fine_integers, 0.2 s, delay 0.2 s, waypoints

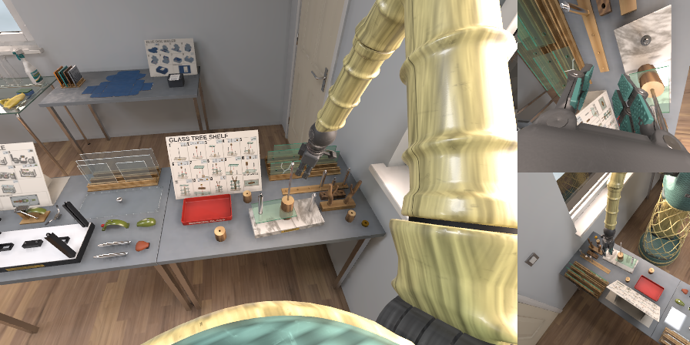R 698 -473 221, 29 -2 -96, -64 74 -21, 44. Base. Head -23 45. Camera 126 -32 893, 65 -27 -70, -38 -92 0
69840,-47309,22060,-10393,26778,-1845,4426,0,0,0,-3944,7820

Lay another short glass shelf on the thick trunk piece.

79457,-50228,23060,-13732,27805,-3245,3184,21,3,9,-3919,7816
